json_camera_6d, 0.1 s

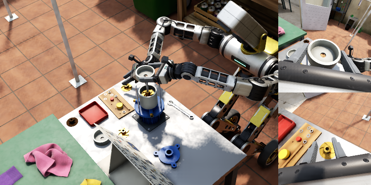R -77 -69 2002, -69 42 58, 13 -72 68, 40. L 34 -91 1652, -84 0 55, 40 -68 61, 86. Base. Camera 1438, -10 -69 -71
{"right": {"position": [-0.077, -0.069, 2.002], "rotation": [-0.708, -0.549, -0.444, 0.134, -0.722, 0.679], "gripper": 0.040}, "left": {"position": [0.034, -0.091, 1.652], "rotation": [-0.370, -0.732, -0.572, 0.404, -0.681, 0.611], "gripper": 0.086}, "base": [0.000, 0.000, 0.000]}

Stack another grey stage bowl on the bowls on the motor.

{"right": {"position": [-0.077, -0.069, 2.002], "rotation": [-0.708, -0.549, -0.445, 0.134, -0.722, 0.679], "gripper": 0.040}, "left": {"position": [0.037, -0.077, 1.664], "rotation": [-0.370, -0.732, -0.572, 0.404, -0.681, 0.611], "gripper": 0.082}, "base": [0.000, 0.000, 0.000]}
